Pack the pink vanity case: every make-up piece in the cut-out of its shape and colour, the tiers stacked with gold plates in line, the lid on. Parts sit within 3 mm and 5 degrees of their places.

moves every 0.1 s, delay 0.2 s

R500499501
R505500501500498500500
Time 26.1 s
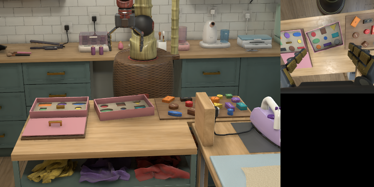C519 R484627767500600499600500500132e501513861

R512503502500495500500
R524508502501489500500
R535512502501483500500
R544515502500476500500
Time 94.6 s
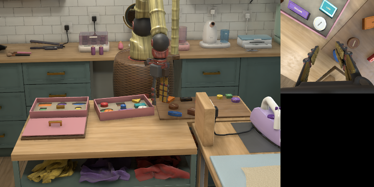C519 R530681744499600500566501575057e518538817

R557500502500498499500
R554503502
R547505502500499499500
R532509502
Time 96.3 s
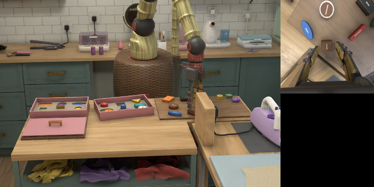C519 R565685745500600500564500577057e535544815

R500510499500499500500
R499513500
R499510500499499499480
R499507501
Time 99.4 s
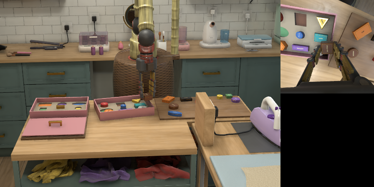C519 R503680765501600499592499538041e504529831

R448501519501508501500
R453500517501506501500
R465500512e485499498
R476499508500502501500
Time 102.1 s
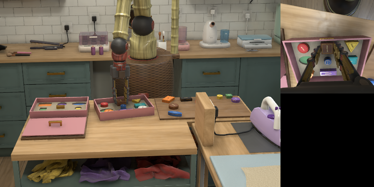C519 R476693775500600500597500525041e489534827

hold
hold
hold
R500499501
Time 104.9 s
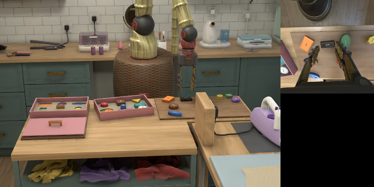C519 R567682792498600500600502506054e534528843

R520508504
R508506503
hold
hold
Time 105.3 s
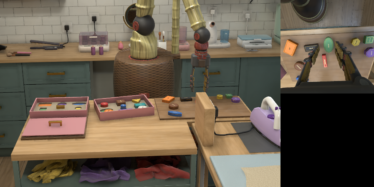C519 R579685795499600500600501505054e540531841

hold
hold
R499506500
R498512500
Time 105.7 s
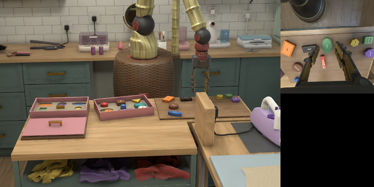C519 R580685795500600500600500505054e540531841

R498514501
R499511501500500500480
R499507501
R499504501
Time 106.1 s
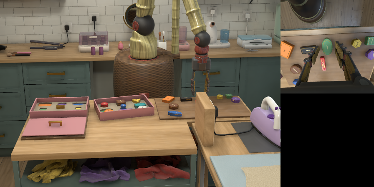C519 R579690794500600500600500505054e542534838

hold
R499499501
hold
hold
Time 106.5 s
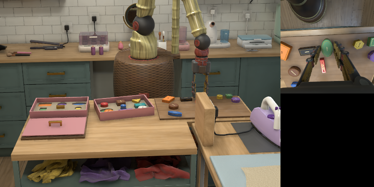C519 R579692794500600500600500505039e543535838

hold
R499498501500500500494
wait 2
R498490501
R495480500
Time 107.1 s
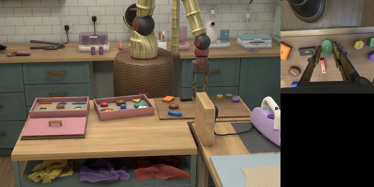C519 R579692794500600500600500505038e543535838

R484471496500501500500
R469470492500503500500
R456476487500506500500
R448485485500510500500
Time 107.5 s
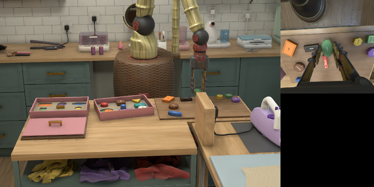C519 R574683793500600500600500503038e536529842

R445493484500514501500
R445497484500517502500
R445499484500520502500
R444500484500522501500
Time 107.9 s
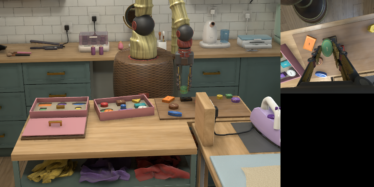C519 R552679786501600500599499485038e525526842

R444500484499523501500
R444500484499523502500
R444500484500524502500
R444501483500524501500
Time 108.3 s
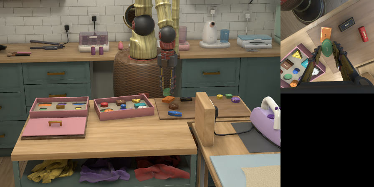C519 R530680779501600500590499455038e515526839

R444501483500524501500
R444501484500524502500
R444500484499524502500
R444500484499524501500
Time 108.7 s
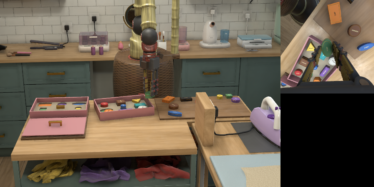C519 R508681771501600501570500428038e505528834

R444500483500523501500
R444500483500522501500
R444501483500519502500
R445501483500516502500
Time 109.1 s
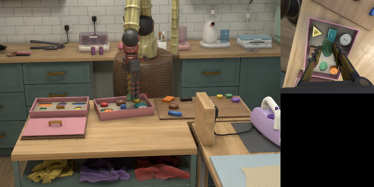C519 R485681764501600500543500410038e495530829

R449500485500512501500
R455500487499509501500
R466500490
R477500493500502501500
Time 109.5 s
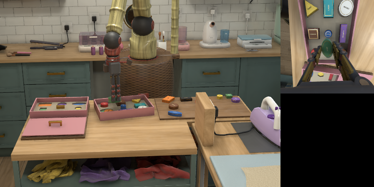C519 R465681758501600500526500403038e485534825

R488499497500501501500
hold
hold
hold
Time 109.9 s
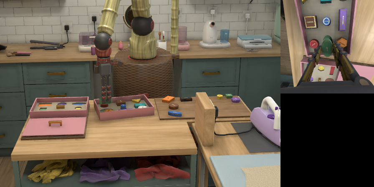C519 R458682756500600500524500403038e482536823

hold
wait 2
R501498500
hold
hold
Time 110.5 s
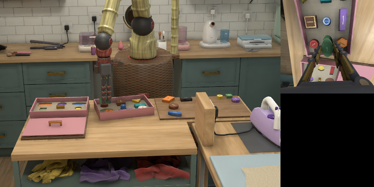C519 R458682756500600500524500403038e482536823

R501499501
hold
hold
R501507501
R502516501
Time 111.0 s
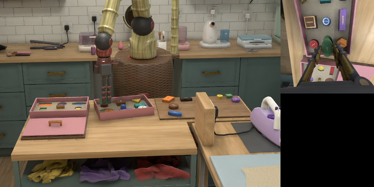C519 R458682756500600500524500403038e482536823

R502521501
R501518500
R501514501
R501509501
